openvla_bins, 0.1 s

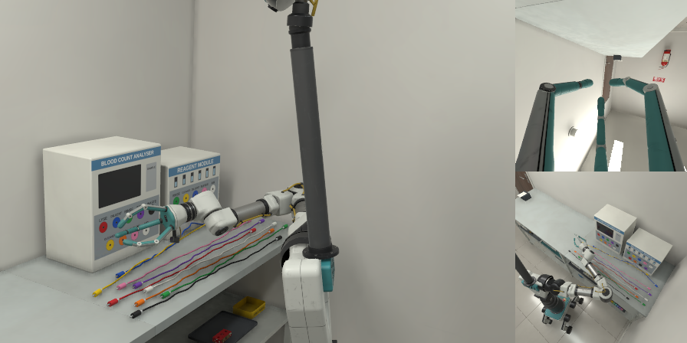R -382 177 1573, -76 24 -61, 57 -21 -79, 38, tips 0 -25 199, 22 13 200, -22 13 200. Base. Camera 1660, 6 -97 -23

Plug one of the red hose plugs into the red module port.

129 125 130 125 129 130 55 128 128 128 128 128 128 128 128 128 128 128 128
